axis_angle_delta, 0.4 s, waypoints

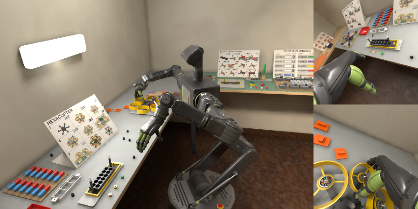R 355 -517 869, 0 2 -100, 47 -88 -2, 93, tips 15 -13 123, 21 95 126, 4 95 125, -13 90 122, -28 91 109. L 399 400 1009, 0 -1 -100, -94 -35 0, 96, tips 15 12 123, 21 -106 124, 4 -106 125, -13 -107 122, -28 -104 102. Base. Camera 493 1298 1590, -14 -91 -39, -98 19 -8

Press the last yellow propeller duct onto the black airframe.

right position: -0.2 0.2 -1.9; rotation: 0.50 0.86 0.13 0.9; gripper: 7.9; thumb: 0.1 3.5 0.5; index: -0.1 -1.3 0.1; middle: 0.0 -1.4 0.0; ring: 0.1 -0.4 0.0; little: 0.0 0.0 0.0
left position: 0.1 -0.1 0.0; rotation: 0.73 0.68 0.06 0.1
base: 0.0 0.0 0.0
